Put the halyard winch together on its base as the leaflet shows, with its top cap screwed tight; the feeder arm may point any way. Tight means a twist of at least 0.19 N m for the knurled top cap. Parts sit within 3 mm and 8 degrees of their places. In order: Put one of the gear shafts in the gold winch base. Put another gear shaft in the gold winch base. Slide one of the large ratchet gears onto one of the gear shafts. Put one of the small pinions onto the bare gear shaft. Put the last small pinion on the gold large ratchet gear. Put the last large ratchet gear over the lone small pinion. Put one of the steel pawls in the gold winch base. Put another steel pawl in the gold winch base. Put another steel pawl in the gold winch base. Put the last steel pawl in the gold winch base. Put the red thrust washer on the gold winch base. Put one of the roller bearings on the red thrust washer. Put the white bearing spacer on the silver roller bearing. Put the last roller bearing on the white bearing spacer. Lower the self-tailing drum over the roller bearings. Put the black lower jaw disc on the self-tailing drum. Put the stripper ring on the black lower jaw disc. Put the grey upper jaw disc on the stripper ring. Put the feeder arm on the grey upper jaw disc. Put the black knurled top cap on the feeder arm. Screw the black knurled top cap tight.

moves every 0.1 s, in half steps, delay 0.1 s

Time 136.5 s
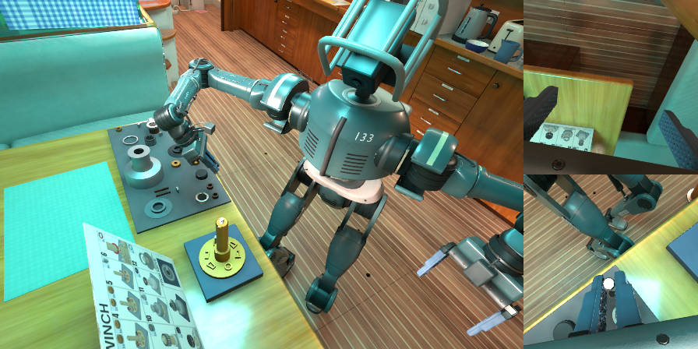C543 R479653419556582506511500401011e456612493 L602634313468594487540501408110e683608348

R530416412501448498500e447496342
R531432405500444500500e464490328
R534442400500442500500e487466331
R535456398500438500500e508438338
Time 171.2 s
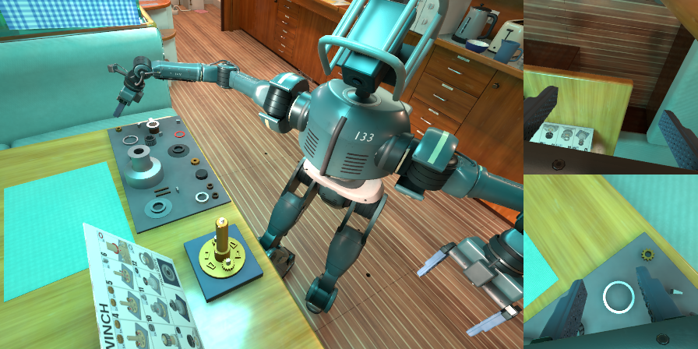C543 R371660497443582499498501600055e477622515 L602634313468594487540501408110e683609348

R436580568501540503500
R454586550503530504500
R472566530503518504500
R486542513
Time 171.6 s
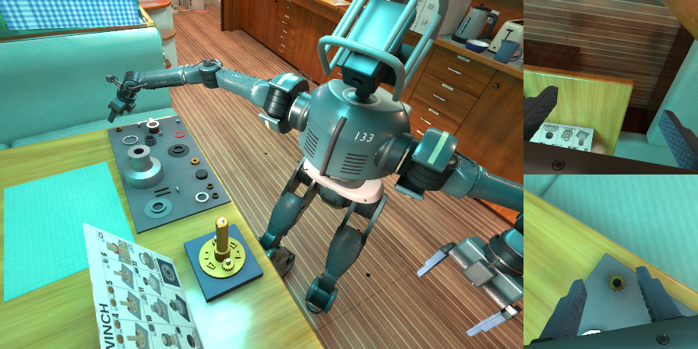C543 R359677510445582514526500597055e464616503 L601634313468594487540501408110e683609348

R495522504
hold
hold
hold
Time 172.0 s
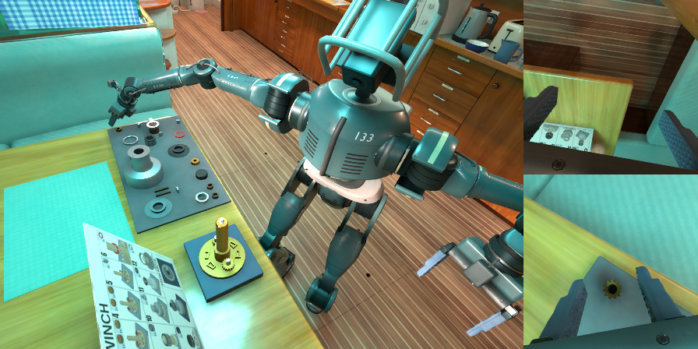C543 R358682511445582515527500596055e461615499 L602634313468594487540501408110e683609348

R498500499
R498502499500500500482
R499508497
R499516497
R500528496
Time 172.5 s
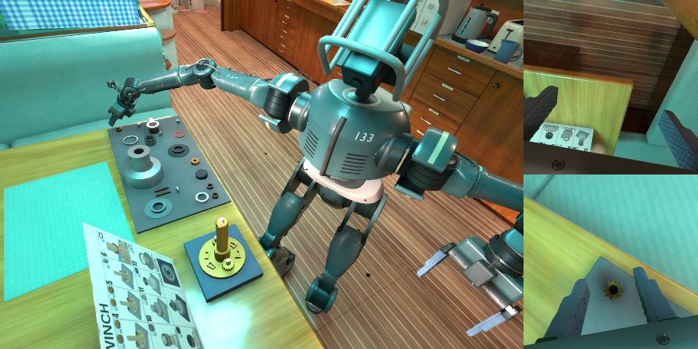C543 R358682511444582515527500596044e460614498 L602634313468594487540501408110e683609348

R498534495
R500530496
R501522498
R500512500
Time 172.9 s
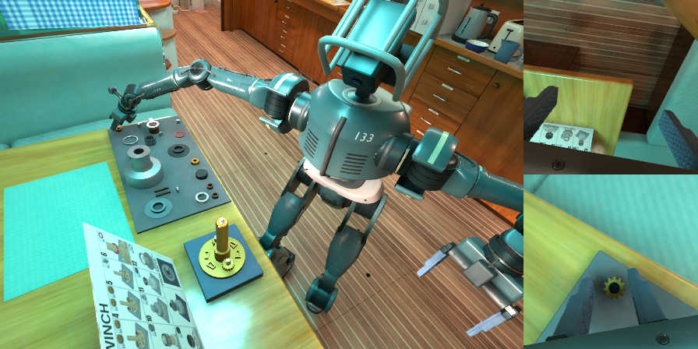C543 R358689510445582515527500596037e457614494 L601634313468594487540501408110e683609348

R499504502502500501463
R500500500
hold
hold
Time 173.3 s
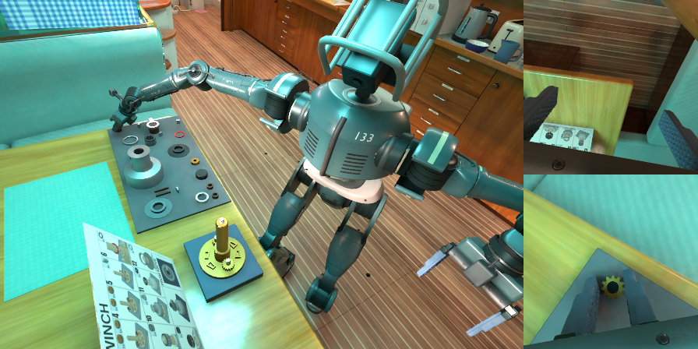C543 R358691510444582516527500596025e456614493 L602634313468594487540501408110e683609348

hold
hold
R503486495
R508472489498500499500
R519466474498502499500
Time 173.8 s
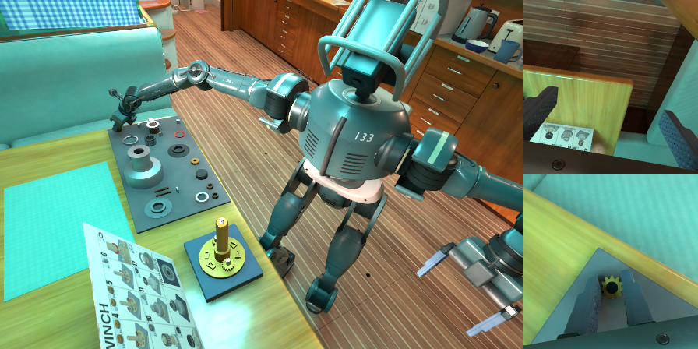C543 R358689509444582516527499596024e457614494 L601634313468594487540501408110e683609348

R527464462e539508553
R528462456502504501500
R536460442
R543454416500504500500
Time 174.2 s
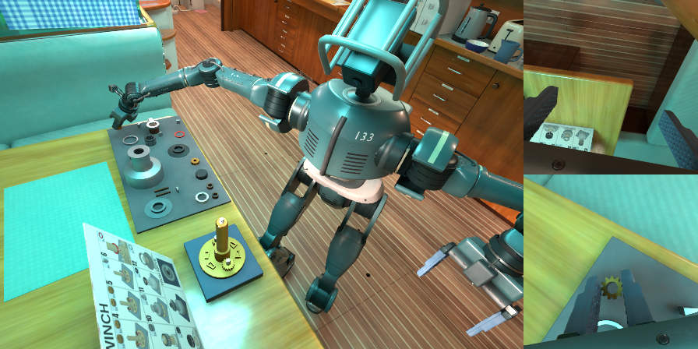C543 R363681502445582517529500596024e465615505 L601634313468594487540501408110e683608348

R549450397500506500500
R546452386500508500500
R542456382499506497500
R536460379499506497500
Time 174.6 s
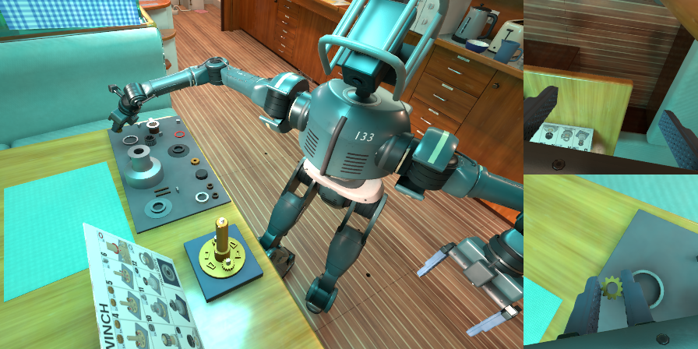C543 R373670482445581519533500594024e468615508 L602634313468594487540501408110e683608348

R533462377501506498500
R532464374501506498500
R532464374499506497500
R533464377499506497500
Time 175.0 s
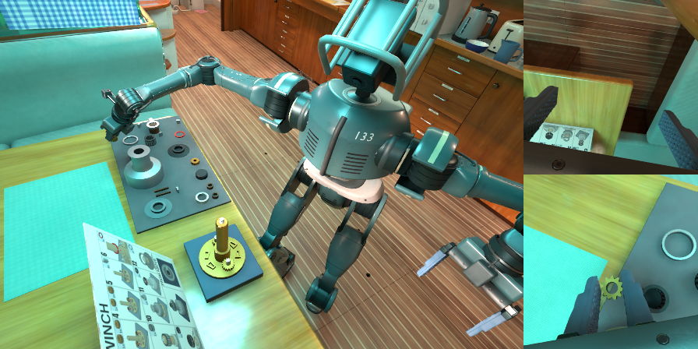C543 R381661455446581522537500593024e460612499 L601634313468594487540501408110e683608348

R535464378500506500500
R539464378500506500500e464472416
R544464381500506500500e468464412
R550462384500506500500
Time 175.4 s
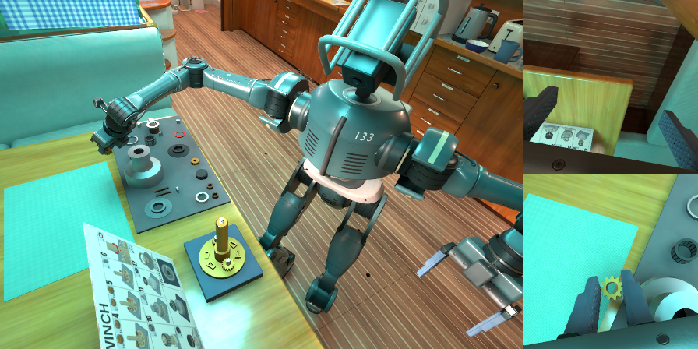C543 R388654429447582524542500591024e451607483 L601634313468594487540500408110e683609348

R559466388500506500500
R567468393501508498500
R577468401498508499500e494468415
R587468406498506499500
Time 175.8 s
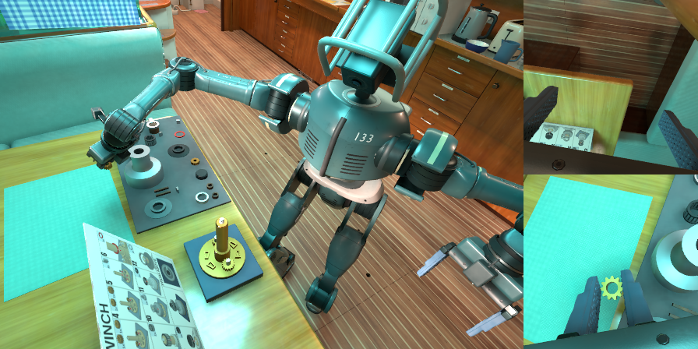C543 R401646404449581527546500589024e447600463 L601634313468594487540500408110e683609348

R598468417500506500500
R606472423501506498500e516452420
R608474431501506498500e529428422
R614474437498508499500e541418424
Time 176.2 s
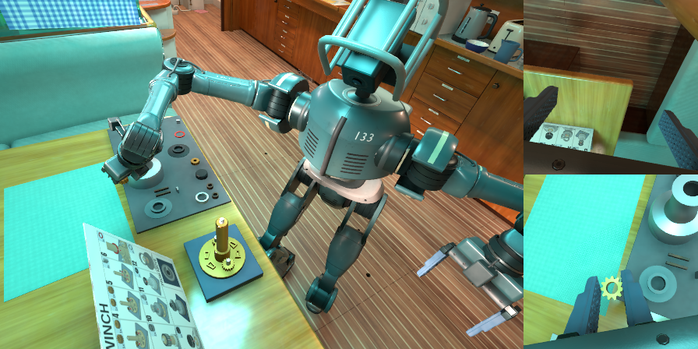C543 R422640386450582529551500586024e448592445 L601634313469594487540501408110e683609348

R617478443498508499500e545430426
R619480449500508500500e552440426
R621484450501506498500e557448424
R622486448499506497500e564454424
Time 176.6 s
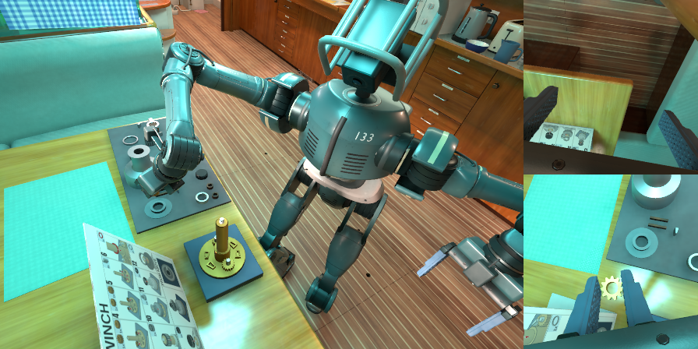C543 R447635373451581532555500583024e458577429 L601634313468594487540500408110e683609348

R623488446499508497500e569464424
R619494444498508499500e579472422
R618504439498506499500e584482421
R613512434500506500500e592494418
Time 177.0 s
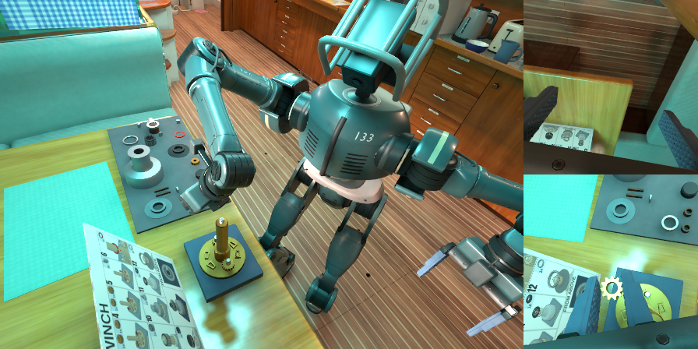C543 R474632362454582535560500580024e474569412 L601634313469594487540500408110e683609348

R595532438501508498500e581516423
R570554447498506499500
R539580471498504499500
R509604500
